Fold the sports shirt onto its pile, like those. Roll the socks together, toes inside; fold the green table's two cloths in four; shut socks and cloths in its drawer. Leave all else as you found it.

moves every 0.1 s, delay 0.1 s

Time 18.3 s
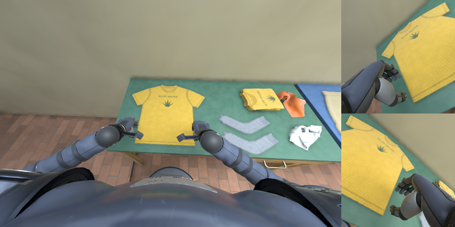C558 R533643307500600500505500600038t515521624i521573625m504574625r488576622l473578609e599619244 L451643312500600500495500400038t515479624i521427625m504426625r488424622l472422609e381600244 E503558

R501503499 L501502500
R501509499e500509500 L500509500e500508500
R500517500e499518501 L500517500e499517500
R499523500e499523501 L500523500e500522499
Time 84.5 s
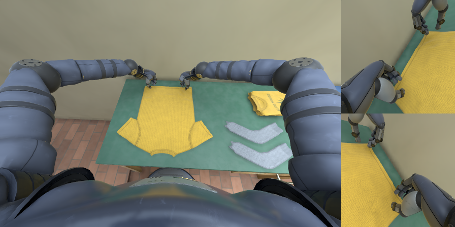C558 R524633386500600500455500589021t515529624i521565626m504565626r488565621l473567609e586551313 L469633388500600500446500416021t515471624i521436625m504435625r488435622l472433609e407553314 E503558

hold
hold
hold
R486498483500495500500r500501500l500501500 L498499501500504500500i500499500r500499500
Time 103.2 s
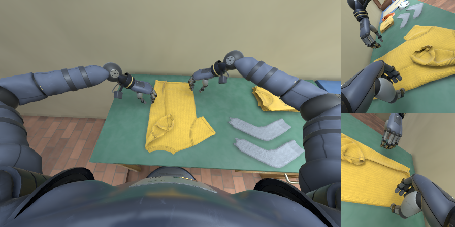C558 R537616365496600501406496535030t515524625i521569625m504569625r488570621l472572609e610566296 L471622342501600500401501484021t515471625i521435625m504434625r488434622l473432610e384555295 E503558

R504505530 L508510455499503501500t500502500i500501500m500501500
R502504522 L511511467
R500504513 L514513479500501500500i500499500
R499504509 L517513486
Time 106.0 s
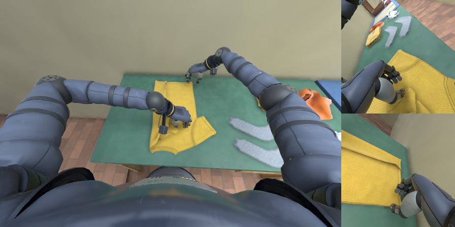C558 R535626388496600501406496535030t515524625i521569625m504569625r488570621l472572609e587571309 L515628312500600500401500487021t515471624i521435625m504435625r488434622l473432610e412567314 E503558

R500504501 L540503497500496499500t500502500i500498500r500498500l500498500e538509510
R500504501 L539502497500497499500
R499504501 L538502497500496499500t500502500i500498500m500498500r500498500l500498500
R499505501 L538502498501496499500
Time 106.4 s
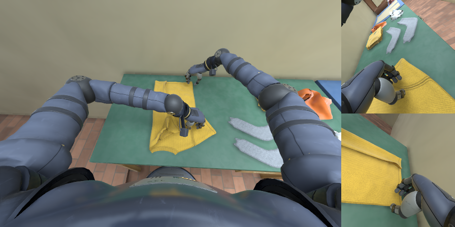C558 R535628389495600501406495535030t515524625i521569625m504569625r488570621l472572609e586570309 L532629311501600500402501482025t515473624i521433625m504433625r488432622l473430610e428571318 E503558

R499505501 L539502497501496499500t500502500i500498500m500498500r500498500l500498500
R499505501 L539502497501496499500
R500504501 L536503498501497499500
R500506500 L523505499500498499500
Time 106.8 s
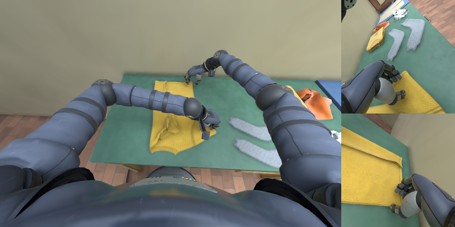C558 R535630389495600501406495535030t515524625i521569625m504569625r488570621l472572609e584571310 L549629310502600500403502476029t515475624i521431625m504431625r487430622l472428610e445575318 E503558

R499508500 L508508499
R499509500 L499509500e500502499
R499509500 L498510500
R500510500 L500510500
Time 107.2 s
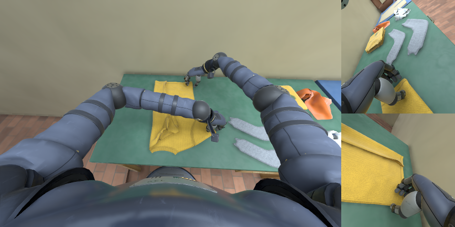C558 R535633389496600501406496535030t515524625i521569625m504569625r488570621l472572609e583573310 L554633309503600500403503474029t515475624i521431625m504431625r487430622l472428610e450578317 E503558

R501510500 L500510499
R500507500 L500506500
R499503500 L500503501
R500502500 L500502500
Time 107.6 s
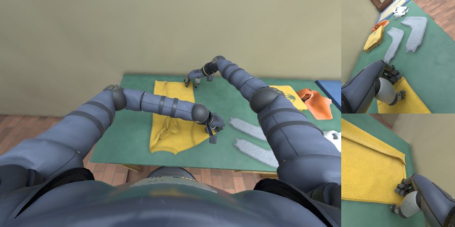C558 R535637389495600501406495535030t515524625i521569625m504569625r488570621l472572609e581575310 L554636309503600500403503474029t515475624i521431625m504431625r487430622l472428610e450579317 E503558

R500503500 L500502499
Rt499500500 L500502500
R500503500500499500500
hold
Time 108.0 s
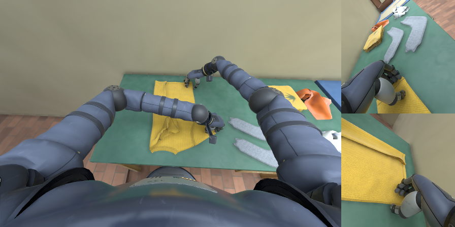C558 R534637390496600501406495535030t515524625i521569625m504569625r488570621l472572609e581575310 L555637310503600501403503474029t514475624i521431625m504431625r487430622l472428610e450580317 E503558

R501503500500500500500
Rt499501500 Lt501501501
hold
Rt499502500r500497500l500496500 Lr500503500l500503500
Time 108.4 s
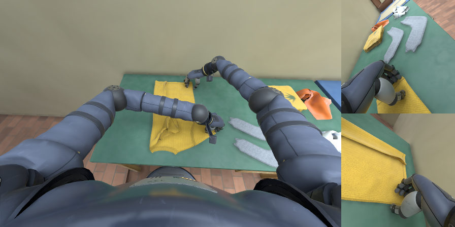C558 R535637390496600501406496534030t515524625i521569625m504569625r488570621l472572609e581575310 L555637310503600501403503474029t514475624i521431625m504431625r487430622l472428610e450580317 E503558

Rt500508498i500496499m500498499r500494500l500494500 Lt501492498i500504499m500502499r500506500l500506500
Rt501515497i500493499m500496499 Lt502484496i500508498m500504499
Rt501518495i500491498m500495499 Lt502481495i500510498m500505499
Rt501512497r500498500l500498500 Lr500502500l500502500
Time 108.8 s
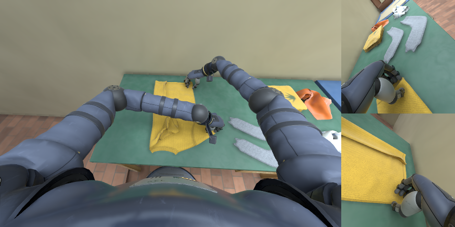C558 R535637390496600501406496534017t516534623i521565625m504567624r488564621l472566609e581575310 L555637310503600500403503474016t516466622i521436624m504434624r487435622l472434610e450580317 E503558

Rt500503499m500497500r500497500l500497500 Lt500497499i500503500r500503500l500502500
Rt500500501l500497500 Lt500499500i500502500m500502500r500504500l500503500
Rt500498501i500499500r500497500l500497500 Lt500502501i500500501l500503500
R500501500t500505499i500496500m500497500 Lt500496499i500503499m500503500
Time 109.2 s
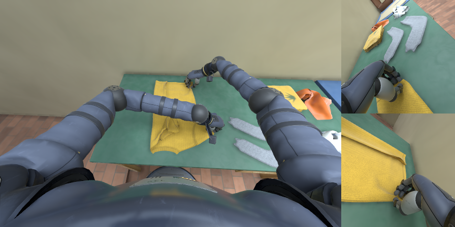C558 R535637390495600501406495534007t516540621i521560623m504563624r488561621l472563609e581575310 L555637310503600500403503474004t516458620i521441624m504437624r487439622l472436610e450580317 E503558

Rt501508497i499494499m500496499r500498500l500498500 Lt500494498i500504499m500503500r500502500l500502500
Rt501510496i499494498m500496499r500498500l500498500 Lt501492497i500506498m500504499l500502500
Rt501509497i499494498m500496499r500498500l500498500 L500500500t501492497r500502500l500502500
Rr500498500l500498500 Li499506498m500503499l500502500
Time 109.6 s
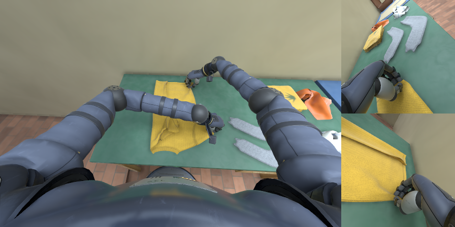C558 R535638390496600501406495534000t516544620i520558623m504560623r488559621l472561609e581575310 L555637310503600500403503474000t516456620i521442624m504440623r488441622l472439610e450580317 E503558

Lt501492497m500502500r500502500
Rt501508497i500493498m500497500r500498500l500498500 Li499507498m500502500l500501500
Rt501509497i500492498 Lt501491497l500501500
Li500508498m500502500r500501500
Ri500492497m500496499r500499500l500499500 Ll500502500
Rt502511496i500491497r500498500l500498500 Lt501490496i500509497m500503499r500502500
Rm500495499 Li500509497l501502500
hold
Ri499490497r500499500
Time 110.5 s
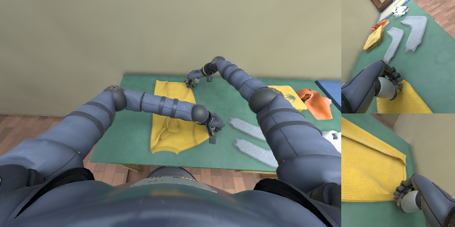C558 R535637390495600501406495534000t516544621i521557624m504558624r488555621l472556609e581575310 L554637310503600500403503474000t516456621i521442624m504443623r488445622l472443610e450580317 E503558

Rt501512495r500499500l500499500 Lt501489496i499509497
Lm501503500r500501500
Ri500490496m501495498r500499500l500499500 Li499510497
Rr500499500 Ll500501500
Rl501499500 Lt501488495i499511497m500504499r500501500l500502500
L500501501r500501500
Lr500502500
L500502501t502486495i500511496l500501500
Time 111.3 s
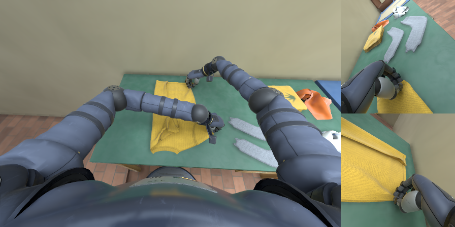C558 R535637390496600501406495534000t516544622i521557625m504557624r488553622l473554609e581575310 L555637310503600500403503474000t516456622i520443625m504445624r487447622l473445610e450580317 E503558

Lm500504499
hold
Lt501486494i499512496r500501500l500501500
Lm500505498
Ll500501500
L500502500t501485493i499513495r500501500
Ll500501500
hold
R500499500 L499497500
R500494500 L498486500
R499490500 L497478501
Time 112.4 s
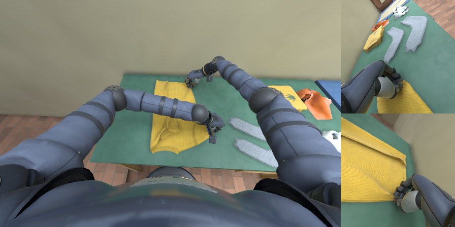C558 R534637390496600501406495534000t516544622i521557625m504557624r488553622l473554609e581575310 L554637310503600500403503474000t516456622i521443626m504445625r487449622l472448610e450580317 E503558

R498488500t502513495 L494477501
R496489500 L491479500
R495491500 L488481500
R494492500i499489496r500499500 L486483501
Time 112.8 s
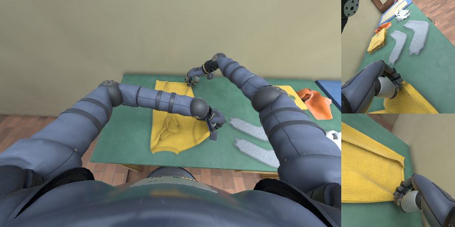C558 R534633390496600501406496534000t516545622i521557625m504556624r488553622l473554609e582573310 L552627310503600501403503474000t516456622i521443626m504445625r487449622l472448610e447575319 E503558

R494493500m500495498 L483484502
R493493501 L481485501e481488503
R492493501l500499500 L479486500e479489502
R491493500 L477487501e477489501
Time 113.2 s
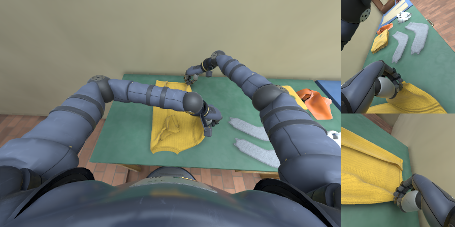C558 R531630390496600501406496534000t516545622i521557625m504556624r488552622l473554609e582572310 L545621310503600501403503474000t516456622i521443626m504445625r487449622l472448610e440571320 E503558

R491494500 L475489501500500500500e475492499
R491495500 L474490502e474491498
R490496501 L473492501
R490497501 L472493501
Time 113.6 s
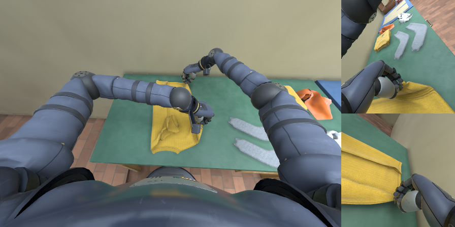C558 R528627390496600501406496534000t516545622i521557625m504556624r488552621l473553609e581571311 L535616311503600501403504474000t516456622i521443626m504445625r487449622l472448610e430567320 E503558

R490497501 L471494501
R489498500 L471496502
R489498500 L471498502
R490499501 L471499502
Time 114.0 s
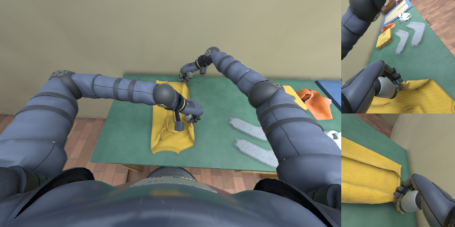C558 R523626390496600501406496534000t516545622i521557625m504556624r488552621l473553609e578570312 L522613312504600501403504474000t516456622i521443626m504445625r487449622l472448610e417564317 E503558

R490500501 L471500502
R490501500 L472502501
R491502500 L473504501e474494486
R491502500 L475506501
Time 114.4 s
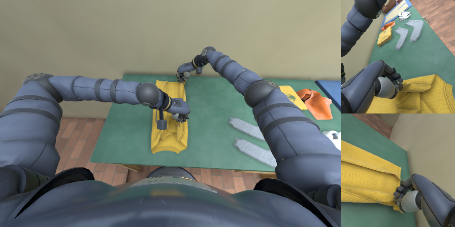C558 R519626390496600501406496534000t516545622i521557625m504556624r488552621l473553609e575570313 L510613312504600501403504474000t516456622i521443626m504445625r487449622l472448610e405563311 E503558

R491503500 L477507501
R492504500 L478509501
R493505501 L479510501
R494505501 L482512501
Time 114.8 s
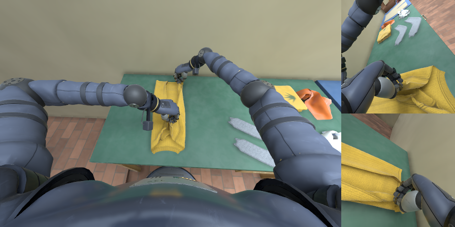C558 R515628390496600501406496534000t516545622i521557625m504556624r488552621l473553609e572571313 L500616313503600501403503474000t516456622i521443626m504445625r487449622l472448610e395562304 E503558

R494506500 L484513501
R496507500 L487515501
R496508500 L489517501
R497509500 L492519501
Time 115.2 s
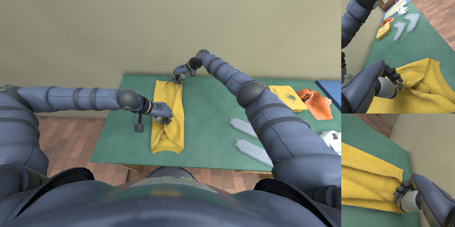C558 R513630391496600501406496534000t516545622i521557625m504556624r488552621l473553609e569572313 L493622313503600500403503474000t516456622i521443626m504445625r487449622l472448610e389563299 E503558

R498511500 L495523500
R499510500 L497521500
hold
L500502500
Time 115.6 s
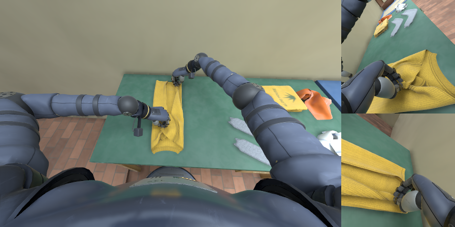C558 R512634391496600501406496534000t516545622i521557625m504556624r488552621l473553609e566574313 L490631313503600500403503474000t516456622i521443626m504445625r487449622l472448610e388567296 E503558

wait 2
L500500500
Lt502485494
Rt501508496i500492497m500497499r500502500l500502500 Lt501490496i499510497m501503499r500498500l500498500
Rt500498500i500498499m500501500r500505500l499506500 Lt500501500i500503499m500499500r500494500l500495500
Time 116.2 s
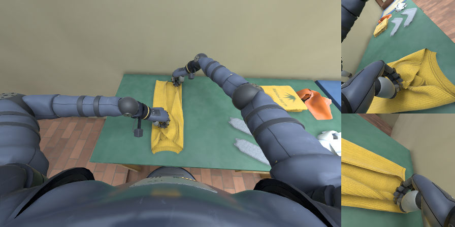C558 R512635391496600501406496534000t516545622i521557625m504556624r488552621l473553609e566574313 L490631313503600501403503474000t516456622i521443626m504445625r487449622l472448610e388568296 E503558

Rt499490502i500502500m500504501r500508500l500506500 Lt499509502i500499500m500496501r500492500l499492500
Rt499489502i500503500m500505501r500507500l500507500 Lt499510502i500498500m500495501r500493500l499493500
Rt499490502i500504501 Lt500510502i500497500m500496500l500495500
Rt500496501 Lt500504501
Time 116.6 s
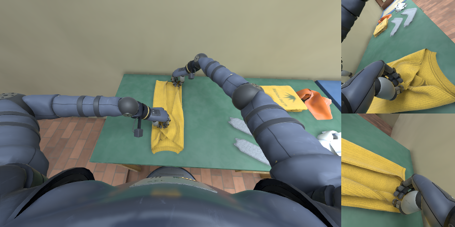C558 R512635391496600501406496534009t515536624i521559625m504559625r488560621l473561609e566574313 L490631313503600500403503474007t515464624i521442626m504441626r488441622l472440610e387568296 E503558

Lt500501500
Rt500497500i500503500m500503500r500503500l500504500 Lt500502500i500497500m500498500r500497500l500497500
L499499500i500497500m500497500r500496500l500496500
R499500500t500498500l500503500
hold
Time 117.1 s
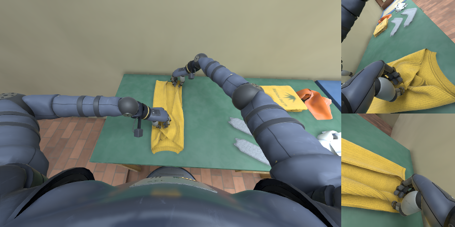C558 R512635391496600501406496534016t515531624i521562625m504562625r488563621l473565609e566574313 L490631313503600500403503474014t515468625i521439625m504439625r487438622l472436610e387568296 E503558

Rt500497500i500503500m500503500r500504500l500503500 Lt500502500i500498500m500498500r500498500l500498500
Ri500503500 Lt500504500i500496500m500497500r500497500l500497500
R500499500r500503500 Lm500497500
L499499500
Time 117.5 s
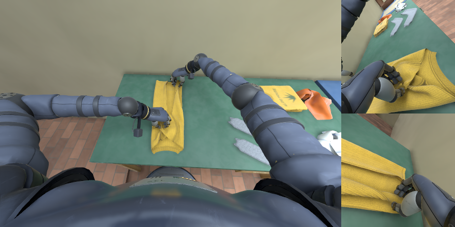C558 R511635391496600501406496534021t514529624i521565625m504565625r488566621l473568609e566574313 L490631313503600500403503474019t515470625i521436625m504436625r487435622l472433610e387567296 E503558

hold
L500500500
Rt501497500i500503500m500503500r500503500l500503500 Lt500502500i500498500m500498500r500497500l500498500
Rt501496500 L500500500t500503500i500497500m500496500r500496500l500496500
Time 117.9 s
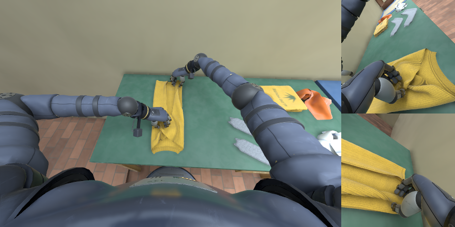C558 R511634391496600501406496534023t514528624i521566625m504566625r488567621l473569609e566574313 L490631313503600500403503474023t515472625i521434626m504434625r487434622l472432610e387567296 E503558

Ri500503500m500503500 Lm500497500
hold
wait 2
R500499500 L499499500
R500494500e504494501 L497495500
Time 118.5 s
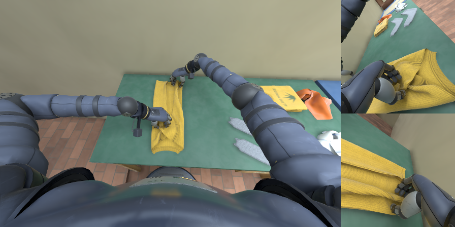C558 R511634391496600501406496534030t515524624i521569625m504569625r487570621l472571609e566574313 L490631313503600500403503474029t514475625i521431626m504431625r487430622l472428610e387567296 E503558

R501487500 L495490500
R502483500 L494488500
R502484499 L494487500
R502484500 L493487500e493488496
